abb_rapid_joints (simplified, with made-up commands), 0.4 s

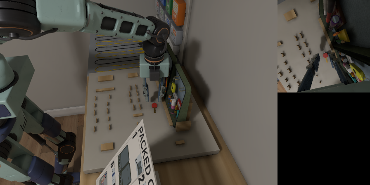R joints 44 61 60 91 -54 61 128, 578 -49 72, 2 7 -100, 99 -16 0, 36. Torso joints 408. Base. Camera 457 -605 618, 8 73 -68, 99 -15 -4
MoveAbsJ [44.5,61.3,59.8,90.6,-54.4,60.7,128.0], v10, fine, tool0;
g_MoveTo 35.7;
Set_torso [408.3];
Set_base [0.0,0.0,0.0];

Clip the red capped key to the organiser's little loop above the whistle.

MoveAbsJ [45.2,60.7,59.6,89.5,-53.8,61.9,126.2], v40, fine, tool0;
g_MoveTo 35.6;
Set_base [-0.1,-0.1,0.0];
